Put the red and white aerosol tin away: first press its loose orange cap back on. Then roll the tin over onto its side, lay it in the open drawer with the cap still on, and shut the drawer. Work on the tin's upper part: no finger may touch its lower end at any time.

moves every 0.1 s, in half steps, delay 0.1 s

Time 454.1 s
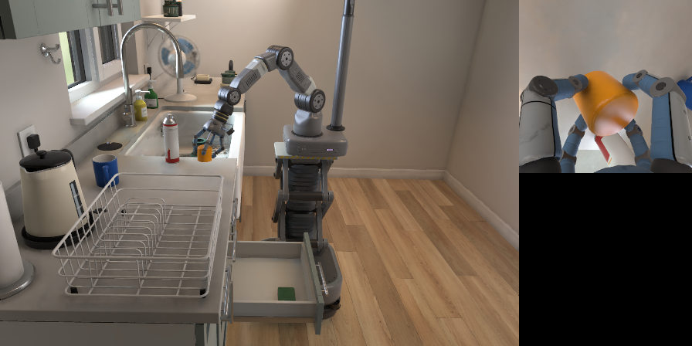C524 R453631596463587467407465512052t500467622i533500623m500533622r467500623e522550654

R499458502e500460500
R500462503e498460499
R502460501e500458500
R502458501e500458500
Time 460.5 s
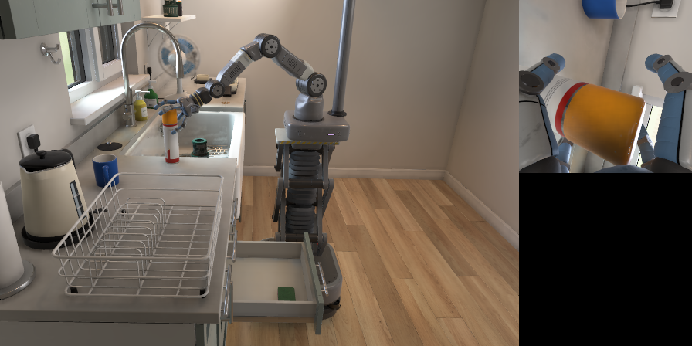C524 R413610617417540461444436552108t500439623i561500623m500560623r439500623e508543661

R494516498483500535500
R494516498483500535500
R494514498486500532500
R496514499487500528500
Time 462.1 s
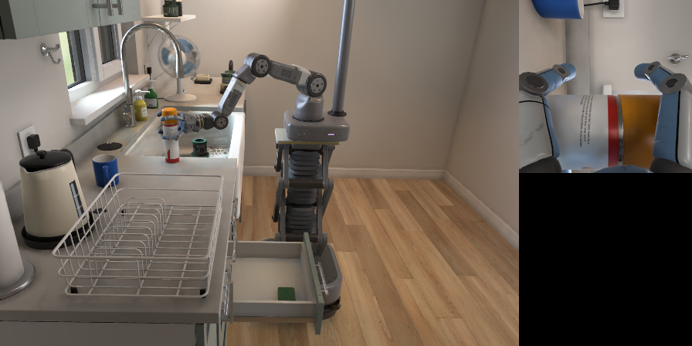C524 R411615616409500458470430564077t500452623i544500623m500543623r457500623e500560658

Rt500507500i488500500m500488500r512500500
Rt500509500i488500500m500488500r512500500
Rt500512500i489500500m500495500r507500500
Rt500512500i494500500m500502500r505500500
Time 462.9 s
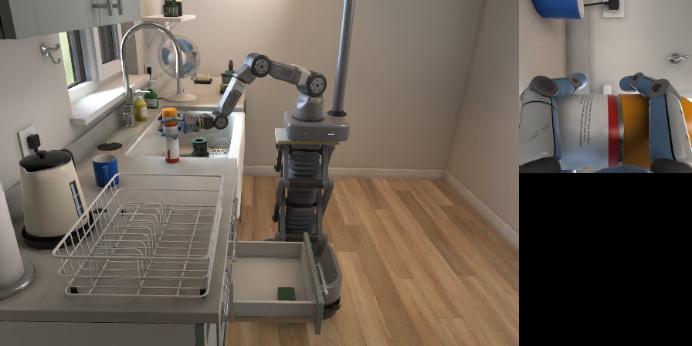C524 R411615616409500458470430564047t500466623i527500622m500526621r474500622e500560658

R504488498502498501500i480501492m500480492r519501492
R511470493506496500500m500483494r515501494
R524456487514490499500i484501495m500485495r511501497
R541458477520482498500i484501495r509501498
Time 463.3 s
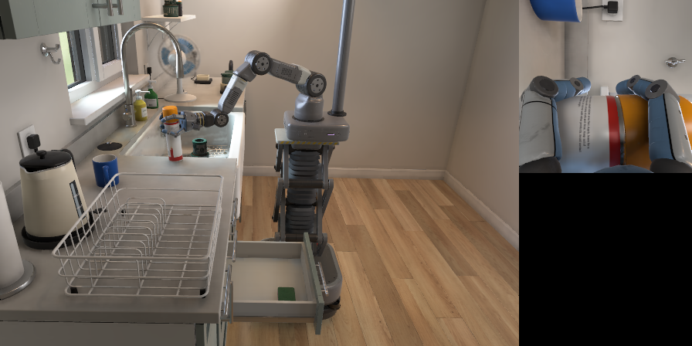C524 R413610614411502454467426559039t500470621i524500620m500523620r480500618e502555658

R553468469525476498500
R559478464527474496500
R566486462527474496500
R571492463527474496500
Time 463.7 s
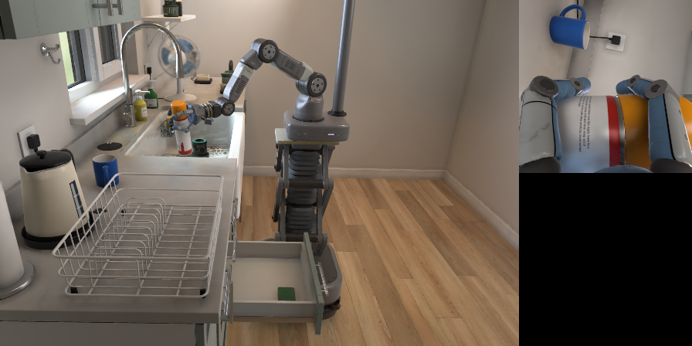C524 R426606606421514440457418537039t500470621i524500620m500523620r479500619e508544659

R576496463527472496500
R581498464526472494500
R587500466525474492500
R592502465525474492500i484501495m501485496r510501497
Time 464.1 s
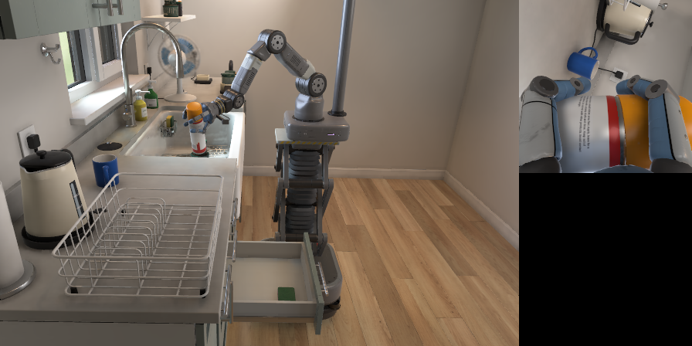C524 R443607597435530430448415512039t500470621i524500620m500523620r480500619e516535659

R597504467528472492500i484501495m501485496r510501497
R598508471528474492500i484501495m502485495r510501497
R600510475528474492500i484502494m502484494r510502497
R603514477528474492500i484502494m502484494r510502497
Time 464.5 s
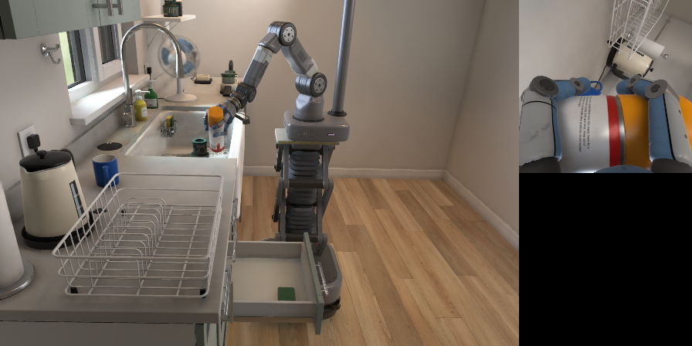C524 R465610590451547426444418484040t500470621i524500620m500523620r480500619e526528659

R603520480526474494500i484502494m502484494r510502497
R601526483525472495500i484502495m502485495r510502497
R595530484527472496500i484502495m502485495r510502497
R592538484527472496500i484502495m502485495r510502497
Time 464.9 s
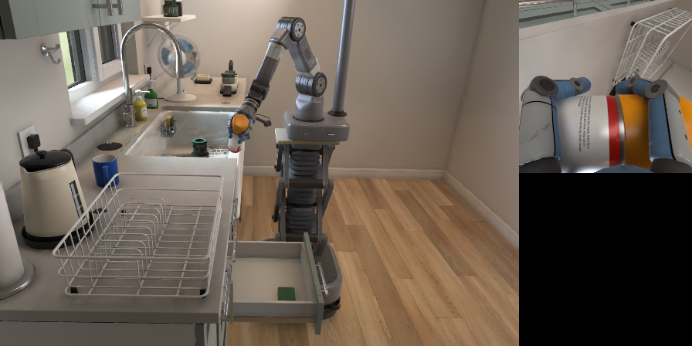C524 R487616586468563429447426459039t500470621i524500620m500523620r480500619e533525657

R591544485524470499500i484502495m502485495r510502497
R585552486523468501500i484502495m503485495r510502497
R580558486521468500500i484502495m503485495r509502498
R577564487518466500500i484502495m503485495r509502498
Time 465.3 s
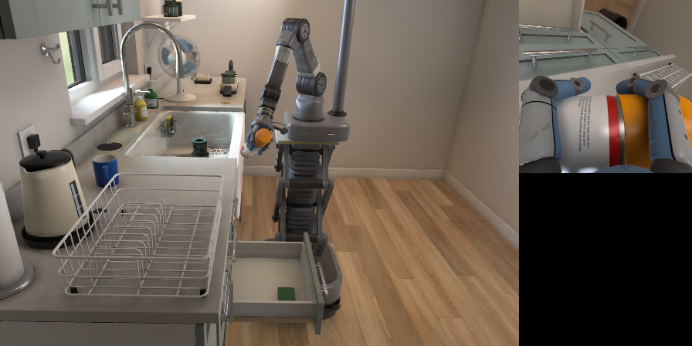C524 R506628583484574435460435436039t500470621i524500620m500523620r479500620e536527651

R573570486516466500500i484502495m503485495r510502497
R567576486514464502500i484502495m503485495r510502497
R561580486513464503500i484502495m503485495r510502497
R557582485512464502500i484502495m503485495r510502497
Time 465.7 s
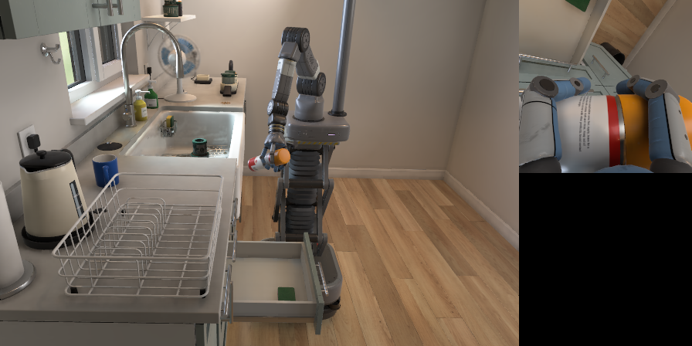C524 R521645579499580441480442421039t500470621i524500620m500523620r479500620e535537639

R553588487509464502500t500509497i484502495m503485495r510502497
R547590488507464504500i484502495m503485495r510502497
R539592488508464506500i484502495m503485495r510502497
R533596489506462508500i484502495m504485495r510502497
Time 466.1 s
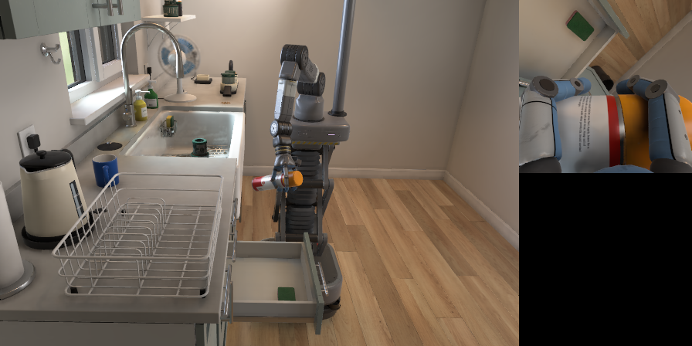C524 R532665576513584447504446416039t500471620i524500620m500523620r479500620e534553628

R525598489504464511500i484502495m504485495r510502497
R518598491502464513500i484502495m504485495r510502497
R509596492501466514500i484502495m504485495r510503497
R501594493500468516500i484503495m504485495r510503497
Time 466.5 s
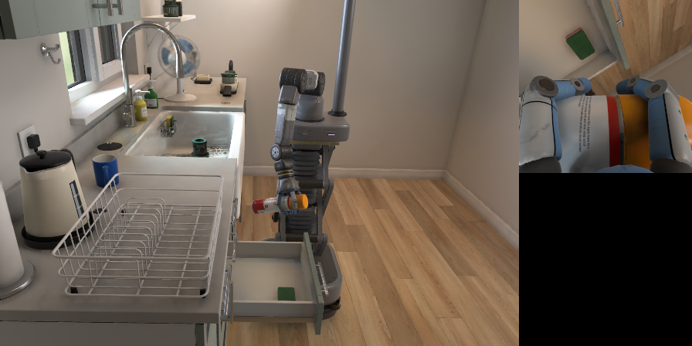C524 R537688574520586453531449420039t500471620i524500620m500523620r479500620e534574622

R494592495499468520500i484503495m504485495r510503497
R487588494499470523500i484503495m504485495r510503497
R481576494498474524500i484503495m504485495r509503497
R478562495498478521500i484503495m504485495r509503497
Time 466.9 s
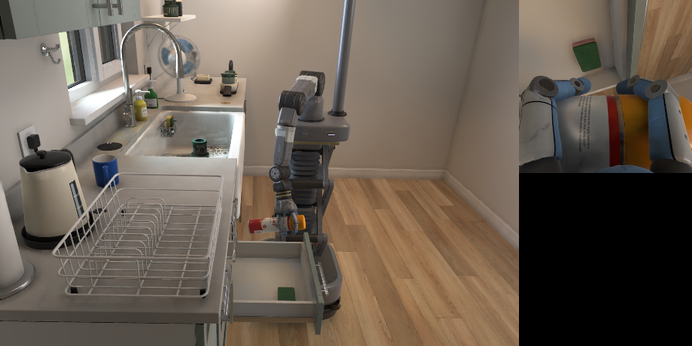C524 R535708572518588456555454430039t500471620i524500620m500523620r479500620e534594622

R480544496497484519500i484503495m504485495r509503497
R481530497497488516500i484503495m504485495r509503498
R488516498498492512500i484503495m504485495r509503498
R493504499i484503495m505485495r509503498
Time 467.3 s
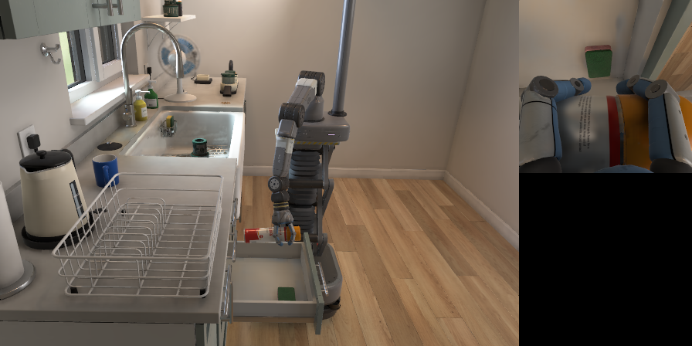C524 R531716572513589456567459438039t500471620i524500620m500523620r479500620e535603624

Ri484503495m505485495r509503497
Ri484503495m505485495r510503497
Ri484503495m505485495r510503497
Ri484503495m505485495r509503497
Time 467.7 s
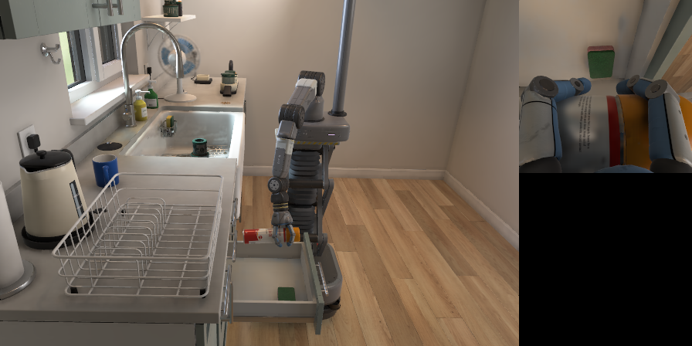C524 R531716572513589456567460438039t500471620i524500620m500523620r479500620e535603624

Ri484503495m505485495r509503497
Ri484503495m505485495r509503497
R498496499i484503495m505485495r508503498
Ri484503495m505485495r508503498
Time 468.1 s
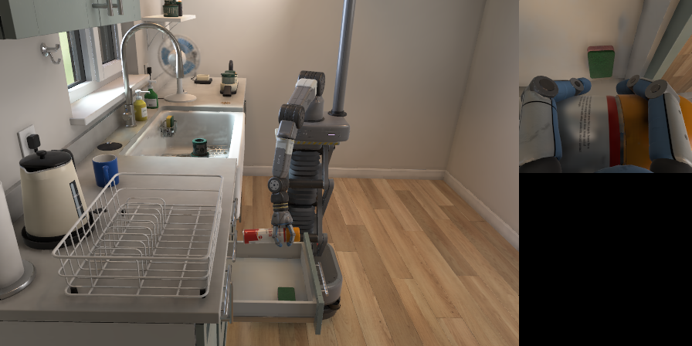C524 R531716571513589456567460438039t500471620i524500620m500523620r479500620e535603624

R499496502i484503495m505485495r508504498
Ri484503495m505485495r509504497
Ri484504495m505485495r509504497
R499502502i484504495m505485495r508504497e501506498
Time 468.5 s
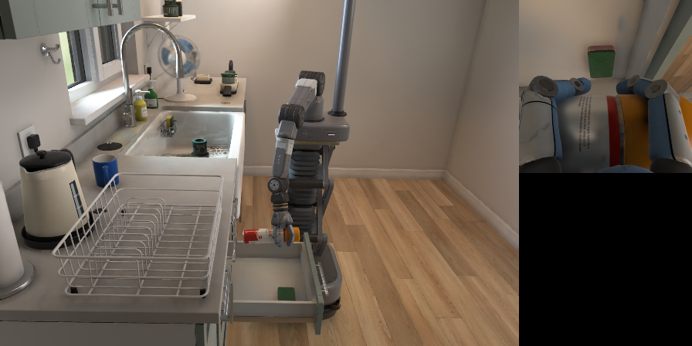C524 R531716571513589456567460438039t500471620i524500620m500523620r479500620e535603624

R499514502i484504495m505485495r508504498e501518498
R500530500i484504495m506485495r508504498e501532498
R500540500i484504495m506485495r508504498e501544498
R500548500i484504495m506485495r508504498e502552501
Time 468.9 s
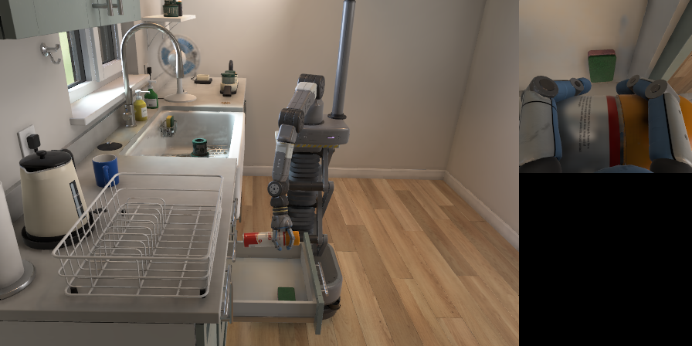C524 R531723571513589456567460438039t500471620i524500620m500523620r479500620e535610625

R499544502i484504495m506485495r508504498e502550501
R499536502i484504495m506485495r508504498e500540500
R498530499i484504495m506485495r508504498e501534498
R500532500i484504495m506485495r508504497e501534498
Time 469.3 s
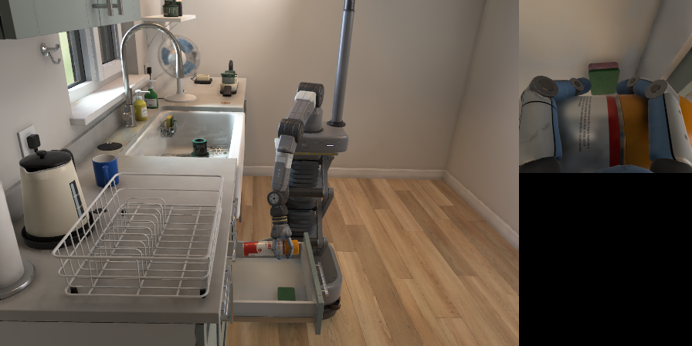C524 R531732571513589456567460438039t500471620i524500620m500523620r479500620e535620625

R499534502i484504495m506485495r508504497e501536498
R499532502i484504495m506485495r508504497e500534497
R499534502i484504495m506485495r507504498e501536498
R500534500i484504495m506485495r507504498e501538498
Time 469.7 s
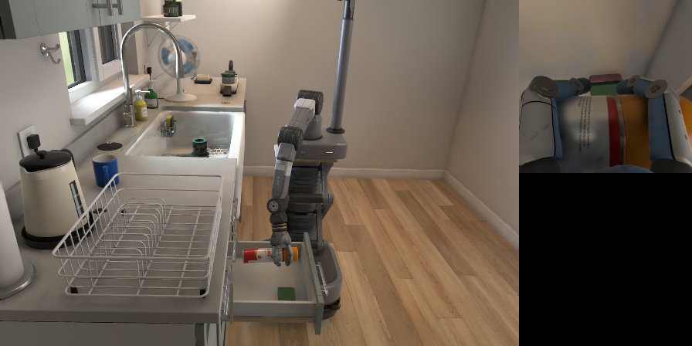C524 R531741572513589456567460438039t500471620i524500620m500523620r479500620e535629625

R500532500i484504495m506485495r507504499e501536498
R500532500t500508498i484504495m506485495r507504499e501534498
R499532502i484504495m506485495r507504498e501536498
R499532502i484504495m507485495r508505497e501534498
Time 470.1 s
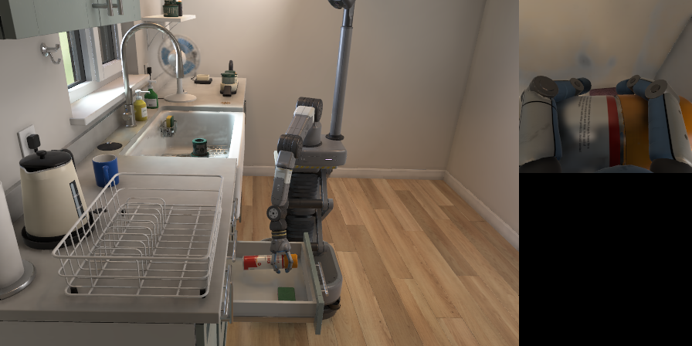C524 R531749572513589456567460438039t500470620i524500620m500523620r478500620e535637625

R499524502i484504495m507485495r509505497e498524496
R500512500i484504495m507485495r508505498e498512493
Ri484505495m507485495r507505498
Ri484505495m507485495r507505498
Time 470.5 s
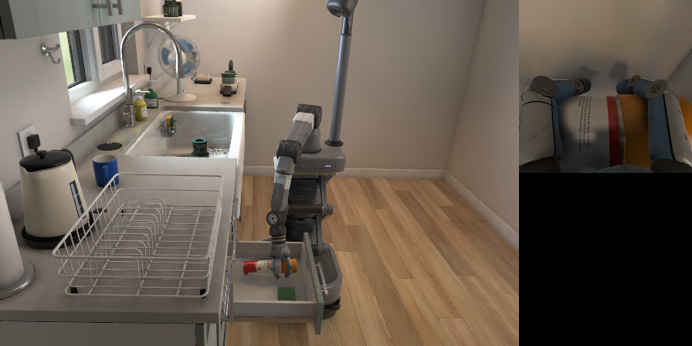C524 R531753571513589456567460438039t500470621i524500620m500523620r479500620e535640624

Ri484505495m507485495r507505498
Ri484505495m507485495r507505498
Ri484505495m507485495r507505498
R499500502i484505495m507485495r507505498
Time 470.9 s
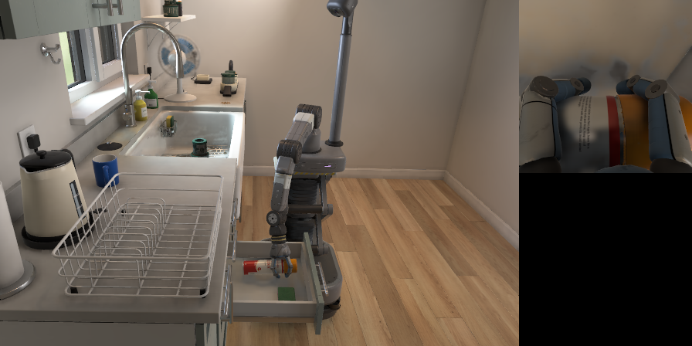C524 R531753571513589456567460438039t500470621i524500620m500523620r479500620e535640624

R499504502i484505495m507485495r507505498
R499508502i484505495m507485495r507505498
R499508502i484505495m507485495r507505498
R499510502t500508498i484505495m508485495r507505498
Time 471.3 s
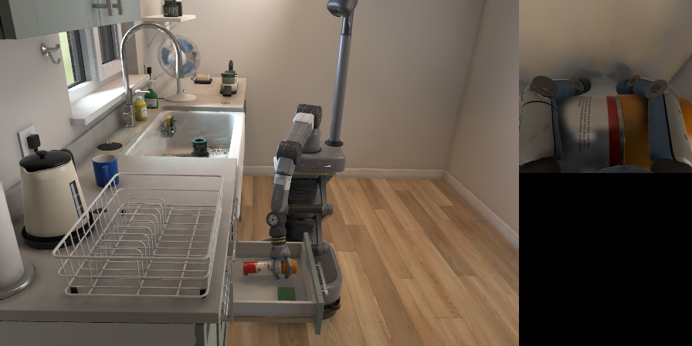C524 R531755572513589456567460438039t500470621i524500620m500523620r479500620e535642625

R500508500i484505495m508485495r507505498
R500508500i484505495m508485495r507505498
R500508500i484505495m508485495r507505498
R499508502i484505495m508485495r507505498
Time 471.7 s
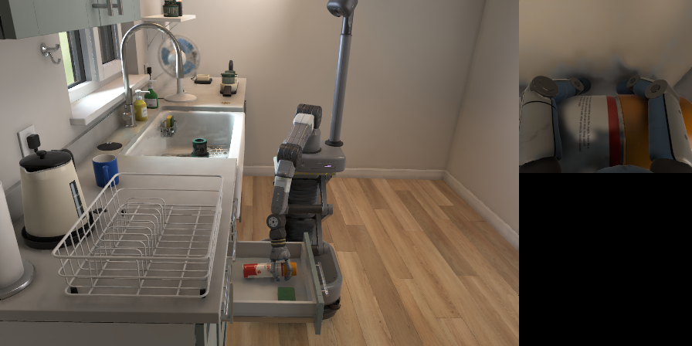C524 R531757571513589456567460437038t500471620i524500620m500523620r479500620e535645626

R502494501i484505495m508485495r507505498
R502492501t500505499i484505495m508485495r508506498
Ri484505495m508485495r507506498
Ri484505495m508485495r507506498
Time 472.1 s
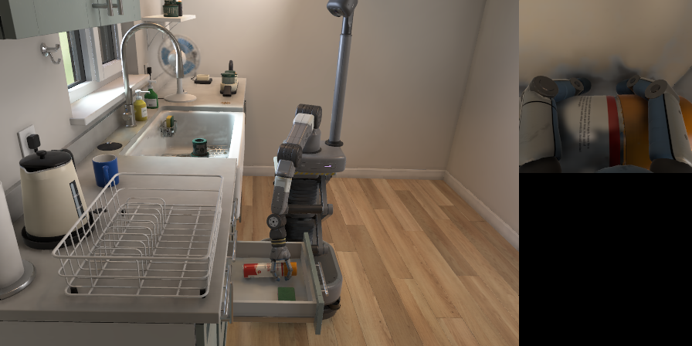C524 R531757572513589456567460437039t500470620i524500620m500523620r479500620e535645626

Ri484505495m508485495r507506498
Ri484505495m508485495r507506498
Rt500504499i491503498m503492498r504503499
Rt500501500i499500500m500499500r501500500
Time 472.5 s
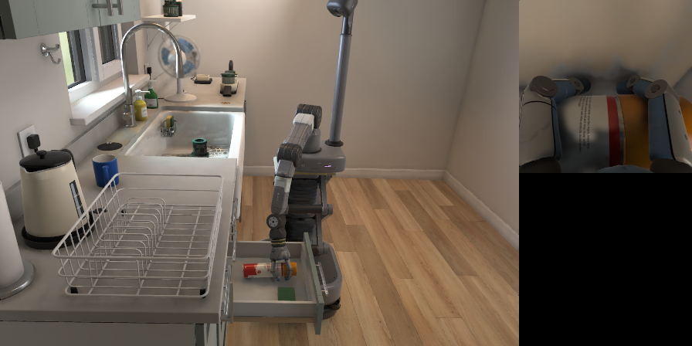C524 R531756572513589456567460438040t500470621i525500621m500523620r479500620e535645626

R499494502t500498500i502500500m500502500r498500500
R497492503t500496500i503500500m500503500r496500500
R498490506t500491501i511500501m500512501r486500501
R499488504t500475502i527500502m500529502r469500502
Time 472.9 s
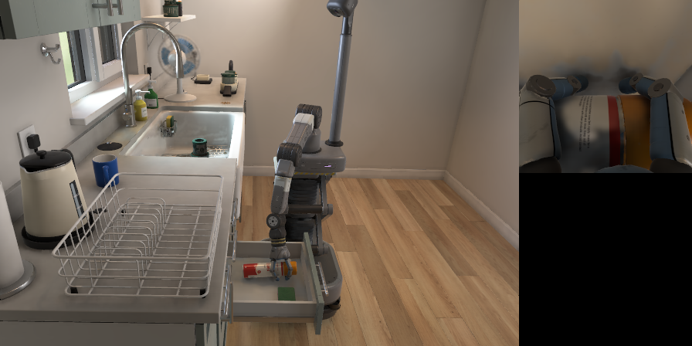C524 R530755572513589456567460438051t500464621i530500621m500529621r473500621e535643625

R498488506t500473500i532500500m500534500r464500500
R498486509t500473499i526500499m500520501r471500499
R497484513t500478497i517500497m500506500r483500498
R497476516i501500500r497500500
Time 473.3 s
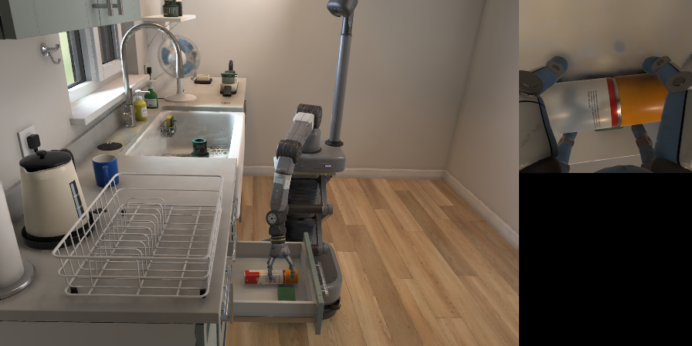C524 R530752573512589456567460438109t500434622i562500622m500557623r437500622e534639624

R497462519t500503501i494500501r506500501
R498448521503500500500t500513502i492500501r509500501
R503432524506498502500t500514502i494500501m500499500r507500501
R519418527513498509500t500509501
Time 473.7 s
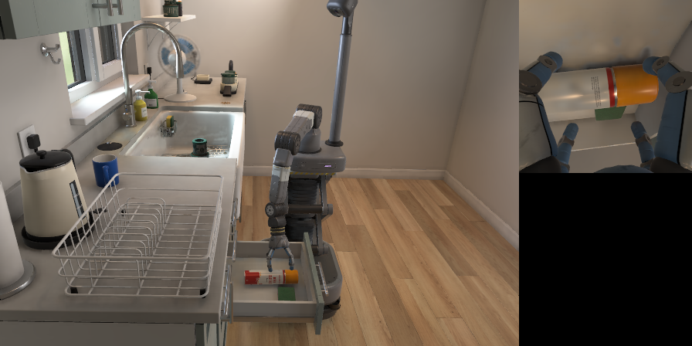C524 R529742577511590458568462437101t500441623i556500623m500555623r443500623e532626622

R542416522521496515500
R562426516526496519500
R580440510526498522500
R592450510523500525500
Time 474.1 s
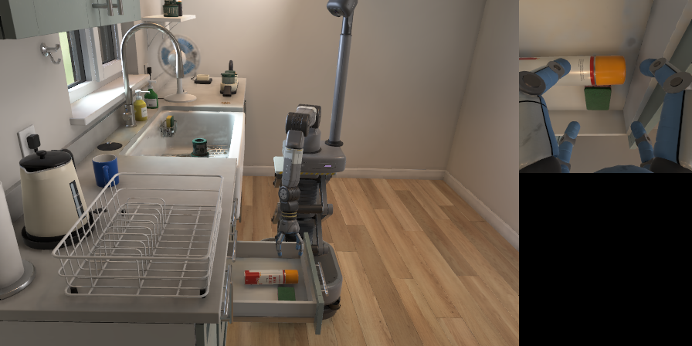C524 R541726581499597474573483434096t500445623i555500623m500555623r445500623e546607619

R598460515521502525500
R601472523517504523500
R600492530514506520500
R596516532512506520500
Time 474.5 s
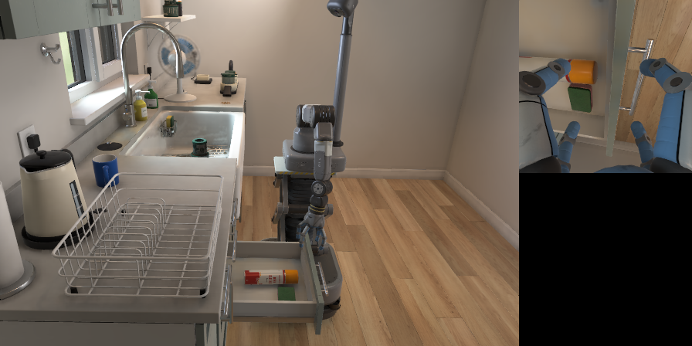C524 R562721585481597488572505431096t500445623i554500623m500555623r445500623e569602619

R586542528509504521500
R570566525503504521500
R550580519499506520500
R531582513494504519500
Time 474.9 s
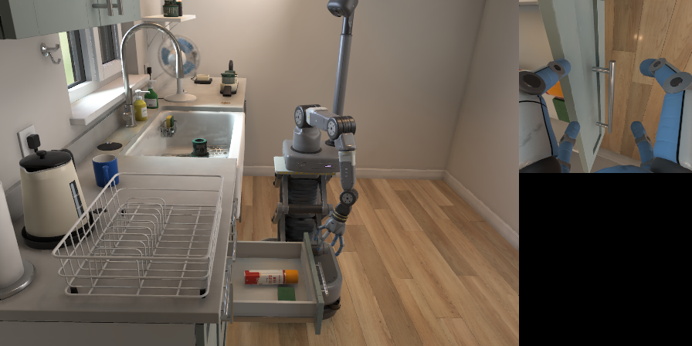C524 R577734591465593492567519429096t500445623i554500623m500555623r445500623e586618621

R517574511493502515500
R505558510491502511500
R502540507492502506500
hold
